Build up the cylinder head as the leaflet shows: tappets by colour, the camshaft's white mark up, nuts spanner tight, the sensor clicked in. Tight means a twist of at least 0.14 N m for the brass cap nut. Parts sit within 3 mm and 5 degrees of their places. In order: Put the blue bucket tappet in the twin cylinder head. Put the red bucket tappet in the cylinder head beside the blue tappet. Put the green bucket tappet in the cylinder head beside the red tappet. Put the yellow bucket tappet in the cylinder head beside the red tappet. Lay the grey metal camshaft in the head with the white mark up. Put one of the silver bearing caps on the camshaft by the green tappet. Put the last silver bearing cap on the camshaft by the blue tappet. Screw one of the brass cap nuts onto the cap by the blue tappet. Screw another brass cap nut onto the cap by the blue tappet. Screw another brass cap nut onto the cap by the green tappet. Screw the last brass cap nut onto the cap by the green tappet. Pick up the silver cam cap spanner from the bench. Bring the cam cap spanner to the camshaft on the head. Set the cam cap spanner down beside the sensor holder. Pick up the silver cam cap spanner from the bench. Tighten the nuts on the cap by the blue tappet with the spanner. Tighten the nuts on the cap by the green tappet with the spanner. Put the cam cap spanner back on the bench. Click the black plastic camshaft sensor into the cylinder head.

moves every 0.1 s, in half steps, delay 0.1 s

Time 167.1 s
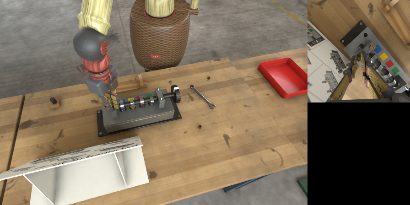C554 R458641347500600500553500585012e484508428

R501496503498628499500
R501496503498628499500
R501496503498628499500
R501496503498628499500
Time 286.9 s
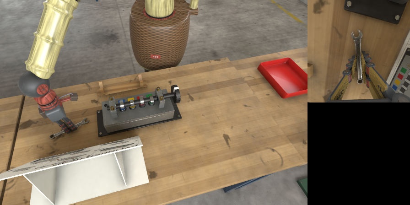C554 R407673342500600500550500414013e453544416

R509430499500496500500
R521398496500492500500
R541380491500488500500
R561380484500486500500
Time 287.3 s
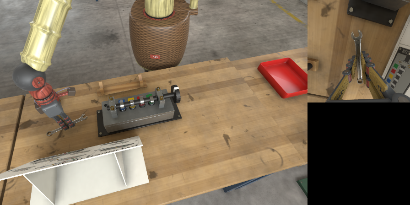C554 R408662342500600500553500415013e455536418

R582390476500484500500
R594404472501484498500
R606422469501484498500
R609438467501486498500
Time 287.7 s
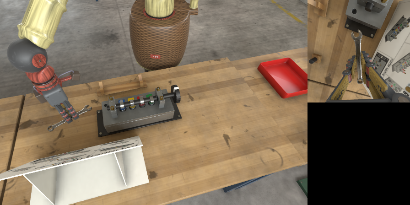C554 R423641338500600499561500421013e465522421

R598472474501488498500
R575504481501490498500
R541526489
R514532497
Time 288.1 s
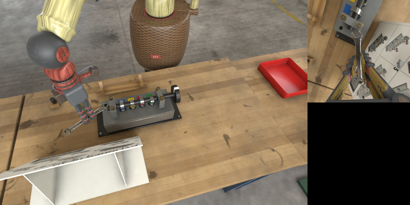C554 R442634332500600500568500427013e475517420

R502524501
R500512504
R501500503
hold
